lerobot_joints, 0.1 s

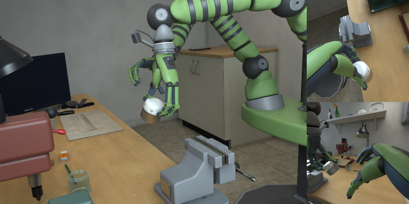R joints 4 22 10 116 135 27 -133, 686 -68 213, 32 67 -67, 88 4 47, 88, tips 15 -11 143, 23 92 144, 6 92 144. L joints -20 45 -5 60 -25 81 129, 750 109 193, 22 -44 -87, 23 -84 48, 62, tips 14 -4 146, 23 -80 144, 6 -81 144. Torso joints 323. Camera 1087 916 413, -37 -90 -24, -91 40 -7
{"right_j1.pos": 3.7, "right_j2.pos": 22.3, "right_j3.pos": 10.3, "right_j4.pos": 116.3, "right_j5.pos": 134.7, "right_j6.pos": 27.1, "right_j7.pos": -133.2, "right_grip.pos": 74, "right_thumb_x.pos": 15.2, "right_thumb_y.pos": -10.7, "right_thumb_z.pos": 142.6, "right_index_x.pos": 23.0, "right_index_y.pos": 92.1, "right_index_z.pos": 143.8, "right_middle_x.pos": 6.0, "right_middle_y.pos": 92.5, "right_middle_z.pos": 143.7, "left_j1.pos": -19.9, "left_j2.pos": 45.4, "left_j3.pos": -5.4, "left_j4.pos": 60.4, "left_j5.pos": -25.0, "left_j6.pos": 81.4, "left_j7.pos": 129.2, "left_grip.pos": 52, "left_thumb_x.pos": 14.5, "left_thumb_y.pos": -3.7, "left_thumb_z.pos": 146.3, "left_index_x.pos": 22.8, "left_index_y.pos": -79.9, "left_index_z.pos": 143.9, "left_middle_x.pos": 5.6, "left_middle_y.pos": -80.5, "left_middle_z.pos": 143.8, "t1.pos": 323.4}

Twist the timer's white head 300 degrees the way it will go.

{"right_j1.pos": 4.8, "right_j2.pos": 28.3, "right_j3.pos": 11.1, "right_j4.pos": 113.8, "right_j5.pos": 135.0, "right_j6.pos": 37.6, "right_j7.pos": -133.3, "right_grip.pos": 74, "right_thumb_x.pos": 15.2, "right_thumb_y.pos": -10.3, "right_thumb_z.pos": 142.5, "right_index_x.pos": 23.0, "right_index_y.pos": 92.2, "right_index_z.pos": 143.8, "right_middle_x.pos": 6.0, "right_middle_y.pos": 92.7, "right_middle_z.pos": 143.7, "left_j1.pos": -16.2, "left_j2.pos": 44.2, "left_j3.pos": -3.7, "left_j4.pos": 59.1, "left_j5.pos": -17.3, "left_j6.pos": 82.0, "left_j7.pos": 133.1, "left_grip.pos": 40, "left_thumb_x.pos": 16.4, "left_thumb_y.pos": -29.6, "left_thumb_z.pos": 148.4, "left_index_x.pos": 21.0, "left_index_y.pos": -59.1, "left_index_z.pos": 138.8, "left_middle_x.pos": 6.0, "left_middle_y.pos": -68.0, "left_middle_z.pos": 140.6, "t1.pos": 323.4}
